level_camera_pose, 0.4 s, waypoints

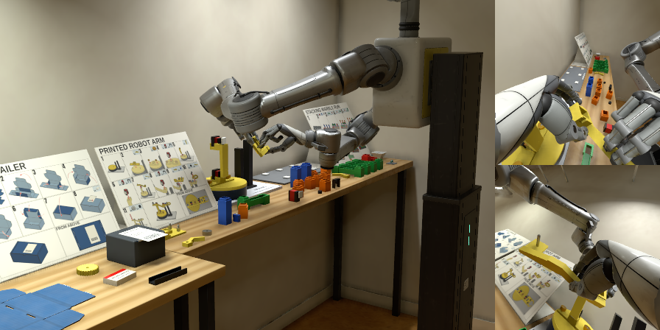R 59 389 2251, -83 56 -5, -56 -83 4, 7, tips 16 38 134, 24 61 136, 6 61 135, -11 47 60. L 22 379 2328, 57 82 -6, -9 0 -100, 48, tips 13 -19 134, 25 -83 135, 7 -82 135, -11 -43 71. Base. Camera 604, 0 20 98, 100 0 0
R515597813417556495444417504007t500500500i500500500m500500500r500500500 L505595832557582494491500400048t500500500i500500500m500500500r500500500 B500500500

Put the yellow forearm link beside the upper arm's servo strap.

R515597813417556495444417504000t501530487i498483493m499485492r499499500 L499586832557582495491500400048 B500501500
